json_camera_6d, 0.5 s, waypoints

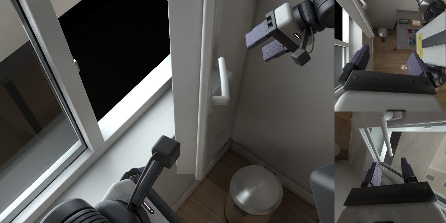R 205 -143 866, -68 38 63, -74 -37 -57, 50. L 10 126 528, 54 -4 84, 66 63 -39, 94. Camera 2167, -4 -53 -85
{"right": {"position": [0.205, -0.143, 0.866], "rotation": [-0.015, 0.849, -0.529, -0.737, -0.367, -0.568], "gripper": 0.050}, "left": {"position": [0.010, 0.126, 0.528], "rotation": [0.521, -0.772, -0.365, 0.664, 0.635, -0.394], "gripper": 0.094}}

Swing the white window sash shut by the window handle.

{"right": {"position": [0.163, -0.116, 0.907], "rotation": [-0.006, 0.848, -0.530, -0.736, -0.363, -0.572], "gripper": 0.047}, "left": {"position": [0.010, 0.126, 0.528], "rotation": [0.521, -0.772, -0.365, 0.664, 0.635, -0.394], "gripper": 0.094}}
